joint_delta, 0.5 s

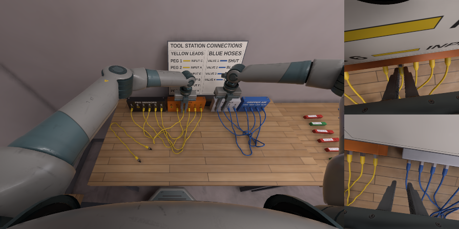R joints 95 44 -117 96 91 -67 51, 624 -303 117, 0 0 -100, 0 -100 0, 30. L joints 82 -1 -106 63 89 -72 65, 660 -81 60, 0 0 -100, 0 -100 0, 12. Torso joints 833. Base. Head 0 52. Camera 133 -3 700, 61 0 -79, 0 -100 0

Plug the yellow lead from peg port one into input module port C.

R498497501493503500495500 L492484508443504494458488 B500500500
